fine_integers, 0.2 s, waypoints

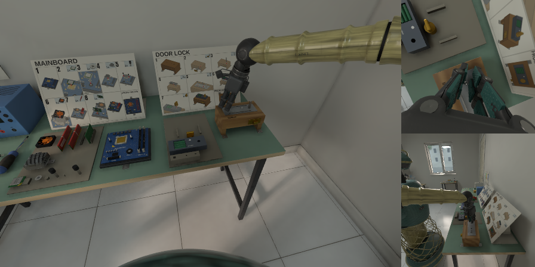R 790 10 916, 7 25 -97, 97 -26 0, 14. Camera 132 12 1342, 73 12 -68, 16 -99 0
79001,996,91613,-23533,-18067,-3115,1380

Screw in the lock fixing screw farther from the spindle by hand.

78424,1059,91534,-19149,-22209,-2538,1380
